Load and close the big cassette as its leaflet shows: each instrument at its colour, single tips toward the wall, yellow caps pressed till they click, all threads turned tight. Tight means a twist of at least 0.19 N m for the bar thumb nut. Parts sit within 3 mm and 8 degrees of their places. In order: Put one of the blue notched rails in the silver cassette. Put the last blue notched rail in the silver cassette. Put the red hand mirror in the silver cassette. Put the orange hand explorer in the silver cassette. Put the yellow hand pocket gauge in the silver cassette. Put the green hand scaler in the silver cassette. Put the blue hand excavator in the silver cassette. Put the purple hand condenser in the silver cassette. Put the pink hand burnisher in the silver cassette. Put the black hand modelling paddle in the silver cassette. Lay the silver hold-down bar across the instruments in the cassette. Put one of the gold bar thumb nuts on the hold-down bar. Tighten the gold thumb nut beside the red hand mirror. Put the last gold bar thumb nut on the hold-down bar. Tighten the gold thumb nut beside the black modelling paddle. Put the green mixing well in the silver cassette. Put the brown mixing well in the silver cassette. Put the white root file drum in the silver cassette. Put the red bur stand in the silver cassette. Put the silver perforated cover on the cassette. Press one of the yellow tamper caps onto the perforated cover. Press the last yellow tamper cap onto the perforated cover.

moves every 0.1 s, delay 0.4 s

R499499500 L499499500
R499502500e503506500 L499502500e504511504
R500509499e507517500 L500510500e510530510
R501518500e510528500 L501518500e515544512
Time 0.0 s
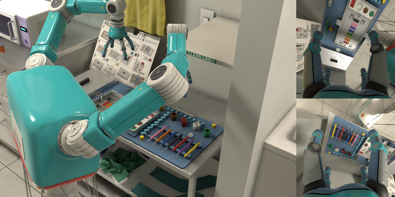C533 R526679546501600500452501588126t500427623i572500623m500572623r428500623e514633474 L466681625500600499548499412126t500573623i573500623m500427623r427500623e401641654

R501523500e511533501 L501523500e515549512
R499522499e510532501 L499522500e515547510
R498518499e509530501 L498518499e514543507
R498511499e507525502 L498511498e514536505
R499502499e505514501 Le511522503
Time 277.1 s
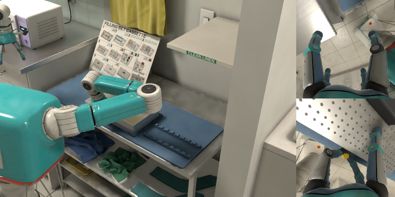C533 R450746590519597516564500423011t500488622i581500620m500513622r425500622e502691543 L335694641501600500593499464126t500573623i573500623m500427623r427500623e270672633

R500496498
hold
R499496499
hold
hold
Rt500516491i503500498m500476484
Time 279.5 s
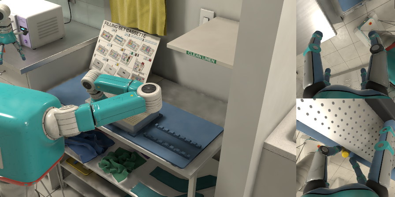C533 R450745590519597516564500424032t500478623i595500610m500523623r407500611e502690543 L336694641501600500593499464126t500573623i573500623m500427623r427500623e270672633

R499474500498500502500i503500497
R500466500496500505500
R501458501494500508500
R501454501492500510500e498480494
R501457502492500509500e496482499
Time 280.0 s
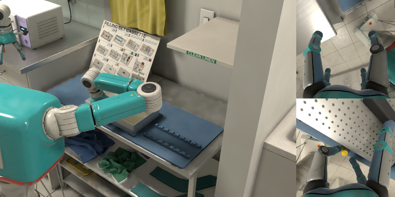C533 R450741590519597515565500424032t500478623i594500611m500523623r407500611e501687542 L336694641501600500593499464126t500573623i573500623m500427623r427500623e270672633

R501465503494500507500
R502478506496500504500
R503490508498500502500
R502496506499500501500
hold
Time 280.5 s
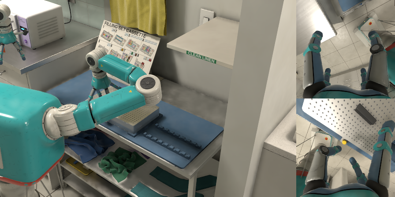C533 R450719591504600503564500424032t500478623i594500611m500523623r407500611e500678540 L335694641501600500593499464126t500573623i573500623m500427623r427500623e270672633

hold
hold
hold
hold
hold
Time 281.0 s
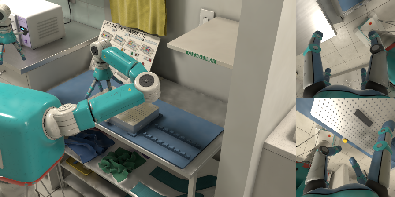C533 R451715593501600500564499424032t500478623i594500611m500523623r407500611e500678542 L336694641501600500593499464126t500573623i573500623m500427623r427500623e270672633

hold
hold
hold
hold
hold
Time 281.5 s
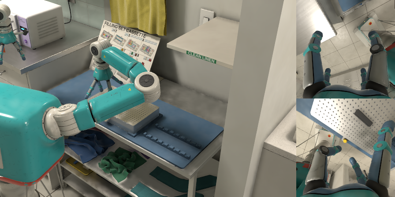C533 R451715593501600500564499424032t500478623i594500611m500523623r407500611e500678542 L336694641501600500593499464126t500573623i573500623m500427623r427500623e270672633

hold
hold
hold
hold
hold
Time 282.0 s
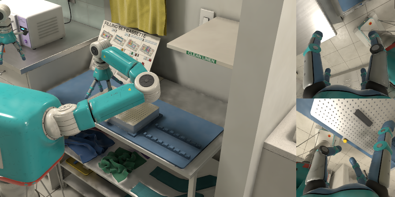C533 R451715593501600500564499424032t500478623i594500611m500523623r407500611e500678542 L336694641501600500593499464126t500573623i573500623m500427623r427500623e270672633

done
